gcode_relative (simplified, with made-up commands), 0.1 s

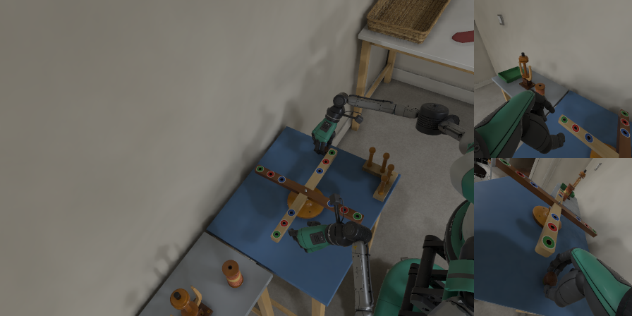R 606 -317 35, 0 1 -100, 35 94 1, 23, tips 15 29 124, 24 67 125, 6 67 126, -10 40 64, -21 39 58. L 535 146 233, 45 -45 -77, -71 -71 0, 28, tips 16 -17 125, 16 -77 126, 7 -43 74, -10 -40 66, -21 -39 59. Base. Camera 314 674 1401, 36 -48 -80, -89 -43 -15

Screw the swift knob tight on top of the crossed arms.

T1 G91 G1 X-0.7 Y0.8 Z19.4 A0.0 B0.2 C0.6 S7.5
T1 M100 (index) -0.2 -1.2 -0.4
T1 M100 (middle) 0.0 -1.2 -0.4
T1 M100 (ring) 0.0 0.0 -1.4
T1 M100 (little) 0.5 0.5 -1.4
T2 G91 G1 X0.0 Y0.0 Z0.0 A0.0 B0.0 C0.0 S27.9
